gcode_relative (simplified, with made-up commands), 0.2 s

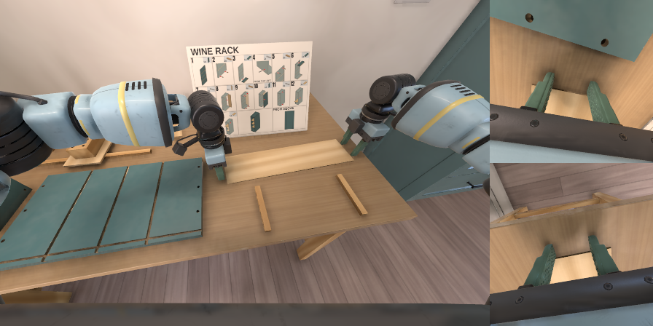R 646 -374 12, -1 4 -100, -98 -22 0, 49. L 545 80 12, 1 -4 -100, 97 22 0, 50. Base. Head 0 50. Camera 226 1 422, 64 0 -77, 0 -100 0

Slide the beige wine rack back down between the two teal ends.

T1 G91 G1 X-1.0 Y6.0 Z6.0 A0.0 B0.0 C0.0 S50.1
T2 G91 G1 X1.1 Y-6.0 Z2.9 A0.0 B0.0 C0.0 S49.5
